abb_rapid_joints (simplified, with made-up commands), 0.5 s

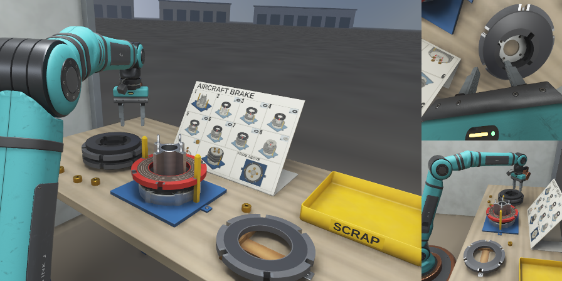R joints -10 19 77 0 83 -10, 841 138 139, 0 0 -100, -35 94 0, 56. Camera -147 -336 482, 92 18 -35, 21 -98 4
MoveAbsJ [-10.1,19.2,77.4,-0.3,83.0,-10.4], v10, fine, tool0;
g_MoveTo 56.1;

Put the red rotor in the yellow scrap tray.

MoveAbsJ [-6.8,16.2,68.9,-0.2,94.8,-13.8], v300, fine, tool0;
